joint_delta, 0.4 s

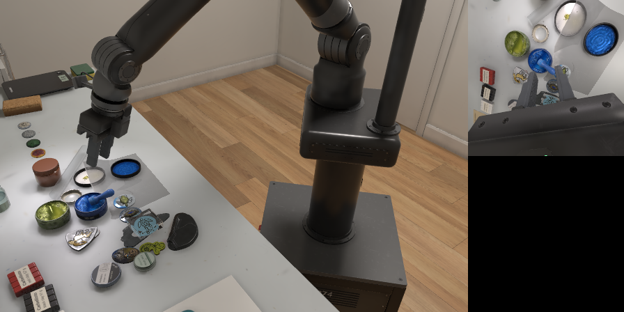R joints -53 42 -7 81 -10 42 66, 558 519 890, 32 7 -95, -17 -98 -12, 32. Camera 141 1167 1381, 16 -81 -56, -98 -19 0

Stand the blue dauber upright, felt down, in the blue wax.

R458479464594408340466500
